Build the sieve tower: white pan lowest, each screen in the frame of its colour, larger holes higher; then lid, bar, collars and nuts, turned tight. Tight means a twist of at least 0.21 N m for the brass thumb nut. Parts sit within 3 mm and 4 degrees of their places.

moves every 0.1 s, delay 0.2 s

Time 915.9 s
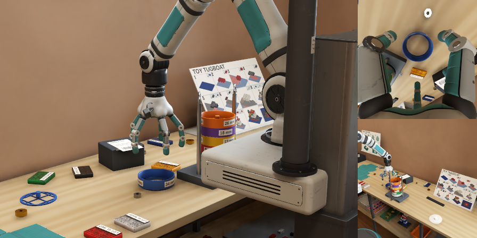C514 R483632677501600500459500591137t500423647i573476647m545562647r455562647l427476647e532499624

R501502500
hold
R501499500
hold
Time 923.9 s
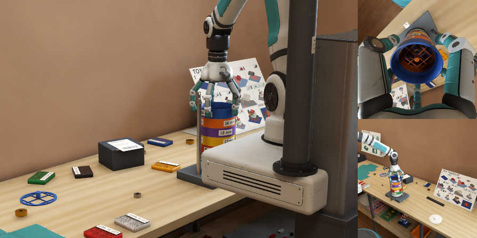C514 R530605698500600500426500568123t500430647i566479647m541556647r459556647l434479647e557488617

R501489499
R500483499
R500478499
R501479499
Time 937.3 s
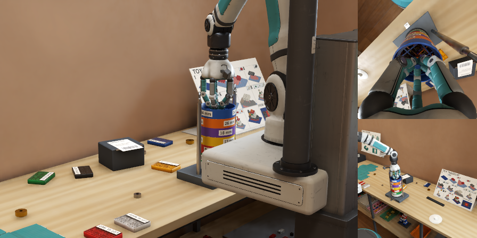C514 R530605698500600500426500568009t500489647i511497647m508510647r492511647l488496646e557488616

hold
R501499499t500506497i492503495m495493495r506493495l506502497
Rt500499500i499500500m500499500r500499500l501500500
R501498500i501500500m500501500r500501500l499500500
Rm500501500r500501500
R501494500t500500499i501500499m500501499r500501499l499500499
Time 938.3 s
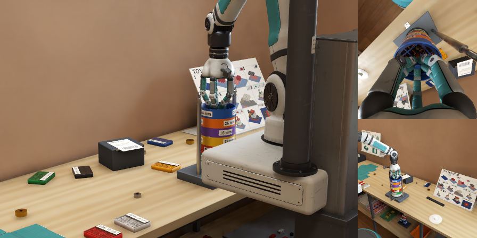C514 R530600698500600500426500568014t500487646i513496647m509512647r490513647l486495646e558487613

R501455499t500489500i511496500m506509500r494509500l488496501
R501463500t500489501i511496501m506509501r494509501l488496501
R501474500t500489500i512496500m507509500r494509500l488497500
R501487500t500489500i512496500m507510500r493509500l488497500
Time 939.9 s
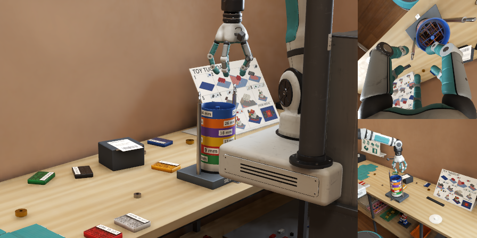C514 R543577713500600500427500568070t500457646i541487647m525535646r475535647l459487646e574485621

B500446500
B501453500
B501463500
B500475500
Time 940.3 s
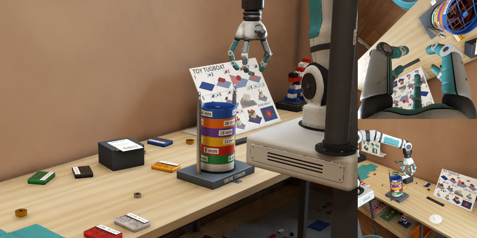C514 R563578735500600500426500568070t500457646i541487647m525535646r475535647l459487646e594485644

B499488500
hold
hold
R500499499
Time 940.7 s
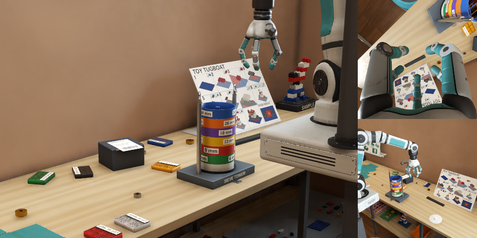C514 R569577742500600500426500568070t500457646i541487647m525535646r475535647l459487646e599485649

hold
hold
hold
hold
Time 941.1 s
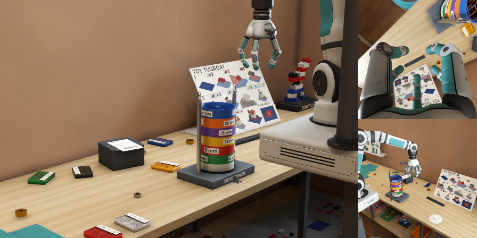C514 R568577741500600500426500568070t500457646i541487647m525535646r475535647l459487646e599485649

R508504504
R516510511
R524516518
R531520522
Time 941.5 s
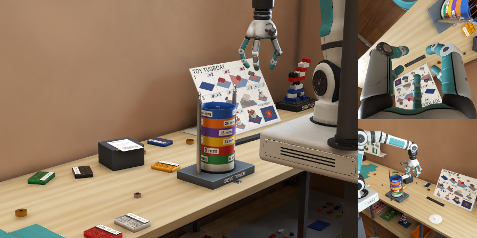C514 R570578742500600500426500568070t500457646i541486647m525535646r475535647l459487646e599485650

R536523525
R537524527
R537524527
R538524526
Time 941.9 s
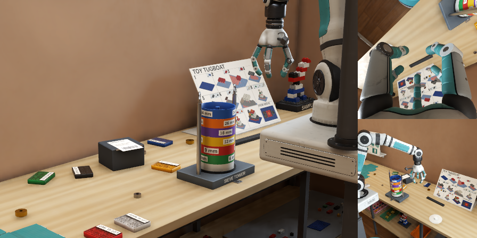C514 R584588753500600499426500568070t500457646i541486647m525535646r475535647l459487646e601489662

R538524526
R537524526
R536524526
R536524526
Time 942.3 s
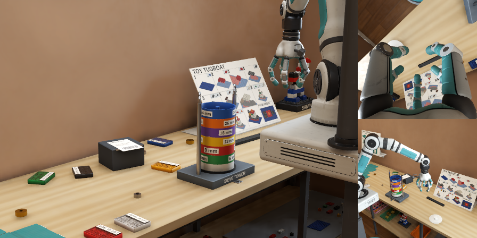C514 R599598764499600499426500568070t500457646i541486647m525535646r475535647l459487646e603493672

R536525525
R536527524
R531532521
R524538517
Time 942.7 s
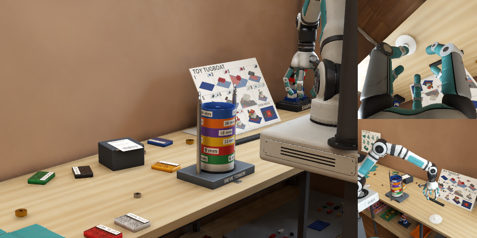C514 R617611778499600499426500568070t500457646i541486647m525535646r475535647l459487646e611505688

R515541510
R508540504
R502532501
R500521499
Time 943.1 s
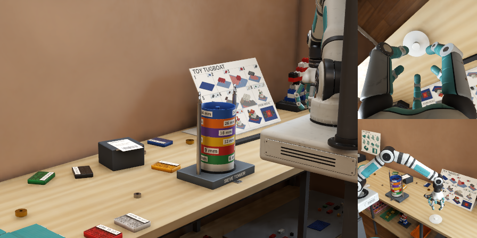C514 R626629785500600499426500568070t500457646i541486647m525535646r475535647l459487646e615516698

R499510499
hold
hold
hold
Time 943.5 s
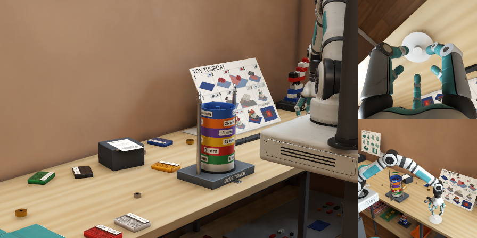C514 R626637785500600500426500568070t500457646i541486647m525535646r475535647l459487646e615519700

R500499498
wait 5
R500498498
hold
hold
hold
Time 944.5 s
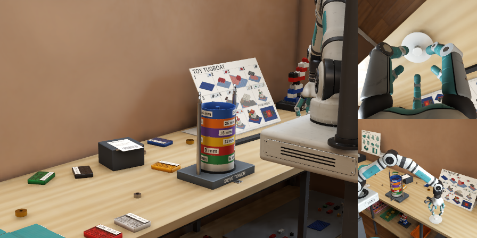C514 R626637785500600500426500568070t500457646i541486647m525535646r475535647l459487646e615519700

R500507498t500503500i497501500m498497500r502497500l503501500
R500516498t500504500i495502500m497496500r503496500l505501500
R500523498t500504500r503496500
R500525498t500504500i495502500m497496500r503496500l504501500
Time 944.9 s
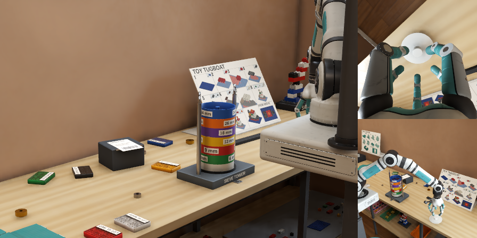C514 R626641785500600500426500568065t500460646i539487647m524533646r476533647l461487646e615521701

R500523498t500504500i495502500m497496500r503496500l504502500
R500519499t500504500i495502500m497496500r503496500l504502500
R500514499t500504500i495502500m497496500r503496500l504502500
R500510498t500504500i495501500m497496500r503496500l505501500
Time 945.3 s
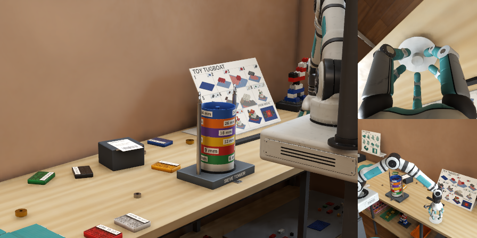C514 R626652785500600500426500568054t500465646i533489647m521528646r479528647l466489646e616526705

R500504499t500504500i495501500m497496500r503496500l505501500
Rt500504500i495501500m497496500r503496500l505501500
Rt500504500i495502500m497496500r503496500l505502500
Rt500504500i495502500m497496500r503496500l504502500
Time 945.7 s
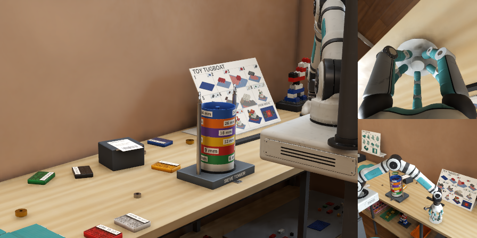C514 R626655785500600500426500568043t500469646i527491647m517524647r483524647l471490647e616528706

Rt500504500i495502500m497496500r503496500l505502500
Rt500504500i495502500m497496500r503496500l505501500
Rt500504500i495502500m497496500r503496500l505501500
Rt500504500i494502500m497496500r503495500l505501500
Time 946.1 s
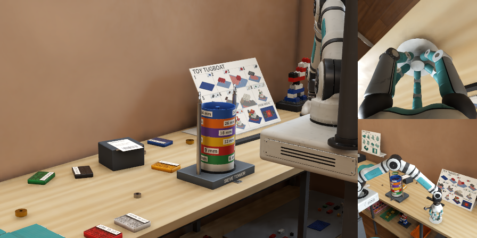C514 R626655784500600500426500568033t500474646i522493647m514519647r486519647l477493647e616528706

Rt500504501i499500500m500499500r501499500l502501500
Rt500504500i500500499l500500499
Rt500503498i492503496m496494497r505494496l507503497
R500496498t500506496i485505493m491489494r509488493l513504494
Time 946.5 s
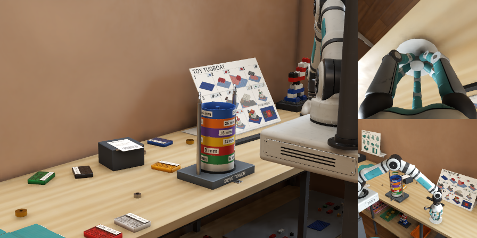C514 R626654785500600500426500568029t500478647i521493648m513518647r486518648l478493647e616528706

R500489498t500509494i481506490m489485490r511484490l517505491
R500478499m490486491
R499468498i483506491m490487492r511486491l516506492
R494458493l515506492
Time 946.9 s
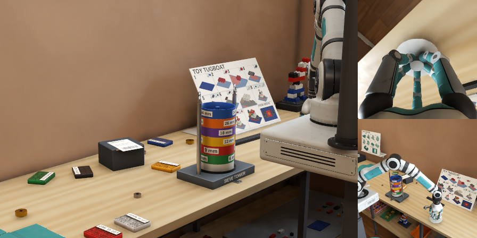C514 R626650784500600500426500568026t500478646i519493647m512516646r487517647l480493647e616525704

R488453488
R480456482
R474462476
R469466472
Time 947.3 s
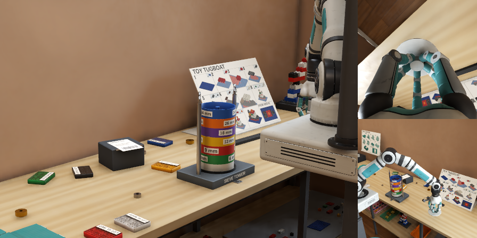C514 R621631780500600500427500568026t500478646i519493647m512516647r487517647l480493647e612512695

R468468471
R468469470
R467470470
R467470470
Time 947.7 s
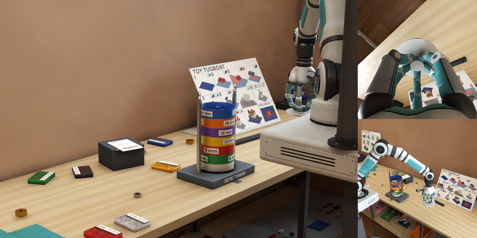C514 R609619769500600500426500568026t500478646i519493647m512516647r487517647l480493647e608502685

R468470471
R468470471
R468470470
R468470470
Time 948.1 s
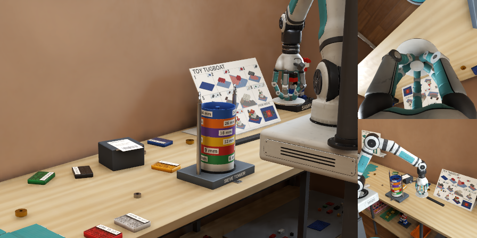C514 R592604754500600500426500568026t500478646i519493647m512516647r487517647l480493647e602490666

R467470471
R467470471
R468470471
R468470471
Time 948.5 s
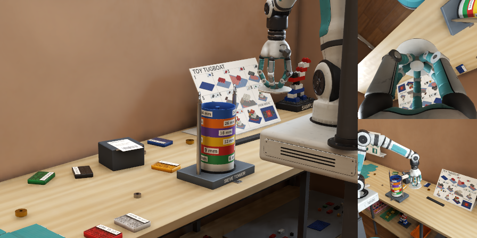C514 R578591741500600500427500568026t500478646i519493647m512516647r487517647l480493647e600485651

R467471470
R466473470
R466476470
R465479469
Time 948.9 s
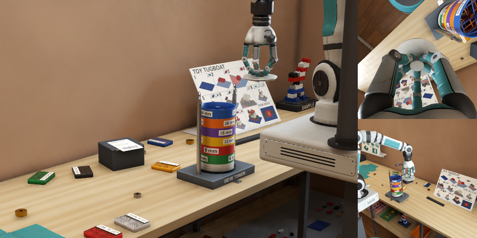C514 R565580729500600501426500568026t500478646i519493647m512516647r487517647l480493647e601483641

R464482467
R463487467
R462493467
R462501467
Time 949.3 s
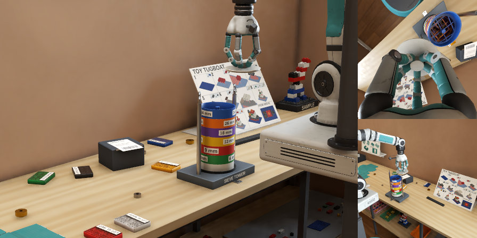C514 R546571713500600500427500568026t500478646i519493647m512516647r487517647l480493647e603482632

R465511469
R475525478
R486535488
R495532495
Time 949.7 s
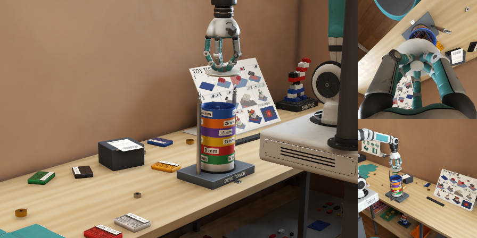C514 R532576700501600500426500568026t500478646i519493647m512516647r487517647l480493647e601482633

R500523499
R502511501
R502503501
hold
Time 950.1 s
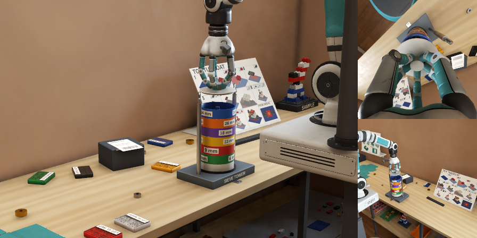C514 R530587698500600500426500568026t500478646i519493647m512516647r487517647l480493647e598483635

R501499500
R501499500
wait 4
R502499501
hold
R502500501
hold
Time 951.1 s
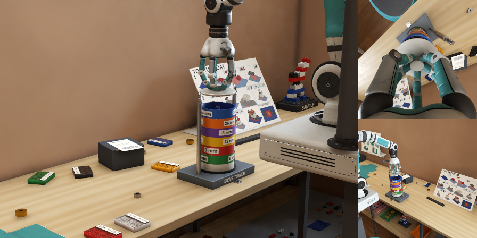C514 R530587698500600500426500568026t500478646i519493647m512516647r487517647l480493647e598483635

hold
R501508500
R501518500
R500520500
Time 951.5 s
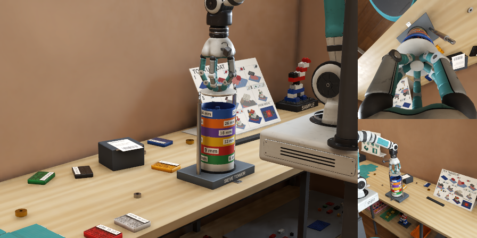C514 R530588699500600500426500568026t500478646i519493647m512516647r487517647l480493647e598483636

R500518500
R501514500
R502510500
hold
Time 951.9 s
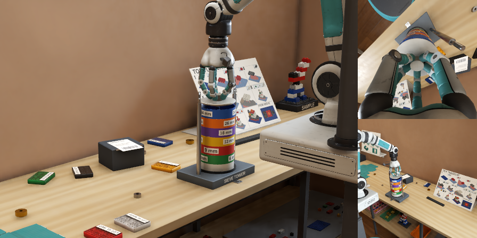C514 R530596699500600500426500568026t500478646i519493647m512516647r487517647l480493647e595483639

hold
R501500499
Ri484507491m491487491r511487492l515507492
hold
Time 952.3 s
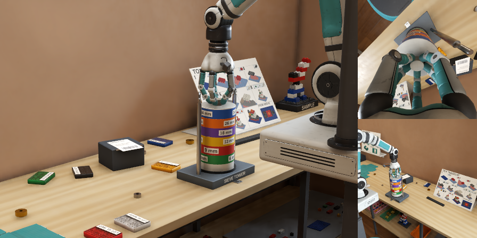C514 R530598699500600500426500568026t500478646i519493647m512516647r487517647l480493647e594483639

Rt500507497i488505494m493490494r509490494l512505494
R502499501t500502499i496502498m497496498r503497498l504502498
Rt500499500i500499500m500500501r499500500l500499500
R501498500i501500500m500501500r499500500l499500500
Rt500499500r499500500l499500500
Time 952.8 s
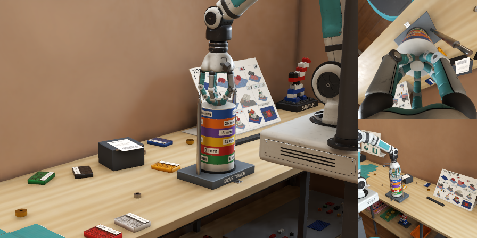C514 R530598699500600500426500568026t500478646i520493647m512517647r487517647l479493647e594483639

Ri501500499m500501499r500501499
Rt500497499i502499499m502502499r499502499l498499499
Rt500493500i508497499m505507499r496507499l493498499
Ri507498500m505506500r496506500l494498500
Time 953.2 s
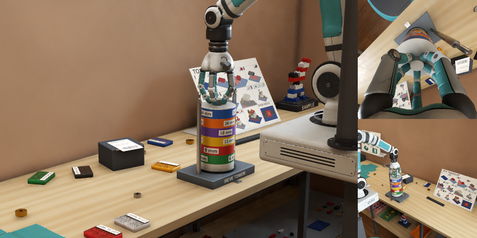C514 R530598699500600500426500568030t500476646i521493647m513518647r486518647l477492647e595483639

Rt500496501l496499500
R501498500r499502500
R501492500
R501484500
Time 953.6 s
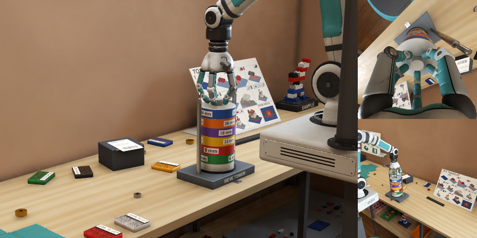C514 R530598699500600500426500568044t500470646i528491647m517524646r482524647l472490646e594483639

R501473500
R502465500
R502467500
R501475500
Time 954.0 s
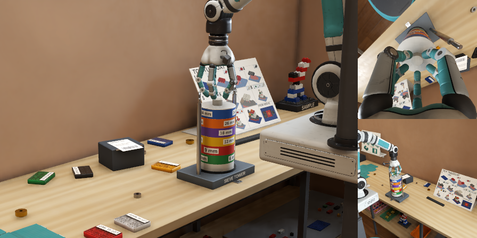C514 R530589699500600500426500568045t500470647i528491647m518524647r482525647l472490646e599483635

R501487500
hold
R501500501
hold
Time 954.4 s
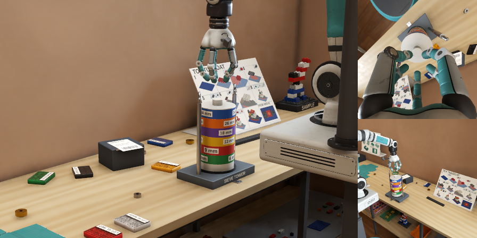C514 R530580698500600500426500568045t500470647i528491647m518524647r482525647l472490646e600482634

R501500500
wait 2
Rl499500501
Rt500492503i512496503m505507503r495507503l488497504
Rt500473506i541487504m516522506r484522506l462488505
